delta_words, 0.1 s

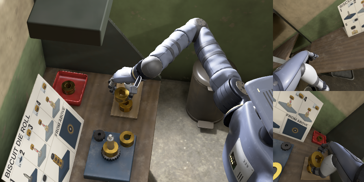R -11 1359 1054, 0 100 0, -89 0 45, 48, tips 16 14 125, 24 78 125, 6 76 125, -10 42 56, -22 42 51. L 76 1248 390, 0 100 0, 97 0 24, 96, tips 15 12 123, 21 -106 124, 4 -106 125, -13 -107 122, -28 -104 102. Base. Camera 1520, 3 79 62, 100 -3 0

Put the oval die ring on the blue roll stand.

R left 12 up 27 near 57 cw 9 close 15t502534491i498482497m500483495r500500500l500500500 L near 1 tipaway 0 B500500500
